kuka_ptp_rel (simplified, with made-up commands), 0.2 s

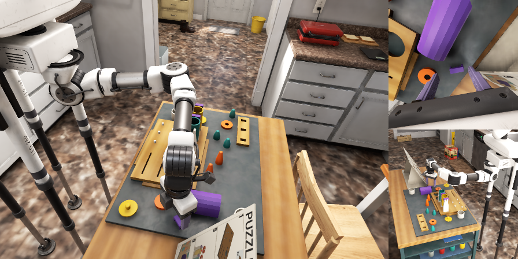R joints -17 98 90 98 82 89 56, 682 -282 55, 0 0 -100, 69 -73 0, 69. Torso joints 652. Base. Camera 748 -619 672, -9 75 -66, 98 17 7

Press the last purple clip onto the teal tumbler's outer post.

PTP_REL {A1 0.06, A2 -0.06, A3 0.09, A4 -0.06, A5 0.06, A6 -0.07, A7 0.02}
